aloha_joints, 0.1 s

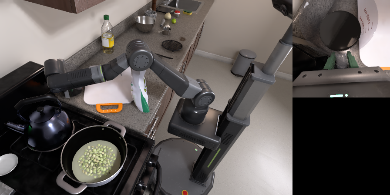R joints -35 61 40 -27 81 95, 725 276 994, 25 -37 -90, -82 -57 1, 35. Torso joints 450. Camera 89 822 1685, 23 -69 -69, -92 -39 8
[-0.613, 1.063, 0.695, -0.465, 1.409, 1.653, 0.32, 0.450]

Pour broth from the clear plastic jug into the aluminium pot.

[-0.609, 1.064, 0.706, -0.466, 1.397, 1.656, 0.32, 0.450]
